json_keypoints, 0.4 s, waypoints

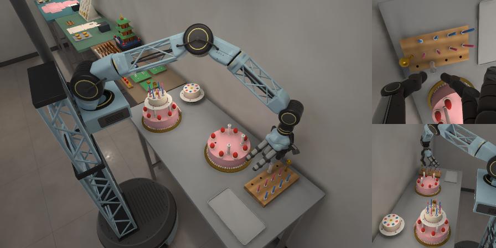R 675 -556 143, -8 2 -100, -98 17 8, 31, tips 0 -29 175, 30 122 159, 0 26 178, -30 125 157. Camera 21 -992 1075, 32 65 -69, 86 -50 -8
{"arm": {"points": [684.4, -557.9, 263.1, 699.7, -560.5, 141.3, 649.4, -551.5, 145.6], "thumb": [0.0, -28.5, 175.5], "index": [30.3, 122.1, 159.3], "middle": [0.0, 26.1, 178.3], "ring": [-30.3, 124.7, 157.1]}}

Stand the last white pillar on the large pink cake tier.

{"arm": {"points": [685.3, -556.5, 211.9, 700.7, -559.1, 90.2, 650.1, -550.1, 94.5], "thumb": [0.0, -29.0, 175.3], "index": [30.3, 125.2, 156.3], "middle": [0.0, 25.9, 178.4], "ring": [-30.3, 124.6, 157.2]}}
